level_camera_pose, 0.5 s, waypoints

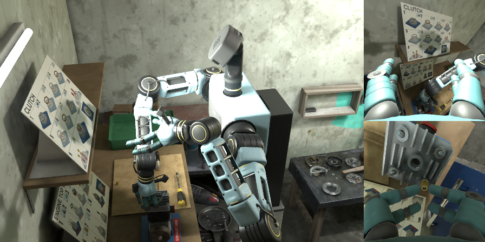R -175 1100 1069, -8 100 -4, 45 0 -89, 13, tips 19 -14 109, 19 15 109, -19 14 109, -19 -14 109. L -136 666 953, -82 32 47, 41 -24 88, 112, tips 19 66 131, 19 -66 131, -19 -66 131, -19 66 131. Base. Camera 1305, -2 55 83, 100 3 0
R456775517492600496545500411013t500500500i500500500m500500500r500500500 L466666488418532547541476588112t500500500i500500500m500500500r500500500 B500500500

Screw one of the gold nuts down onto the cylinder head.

R462775515502600491598500521013 L466666488418532547541477588112
